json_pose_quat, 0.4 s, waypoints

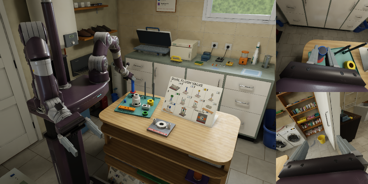R 446 -332 1278, 94 -16 -31, -20 -98 -9, 94. L -21 716 1022, 10 74 -67, 99 -14 0, 26. Base. Camera 874 -706 1746, -45 77 -45, 86 50 -1
{"right": {"position": [0.446, -0.332, 1.278], "rotation": [0.021, 0.801, -0.109, 0.588], "gripper": 0.094}, "left": {"position": [-0.021, 0.716, 1.022], "rotation": [0.268, -0.689, -0.599, -0.307], "gripper": 0.026}, "base": [0.000, 0.000, 0.000]}

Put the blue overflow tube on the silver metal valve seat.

{"right": {"position": [0.446, -0.332, 1.277], "rotation": [0.020, 0.802, -0.110, 0.587]}, "left": {"position": [0.051, 0.698, 1.050], "rotation": [0.251, -0.722, -0.560, -0.321], "gripper": 0.017}}
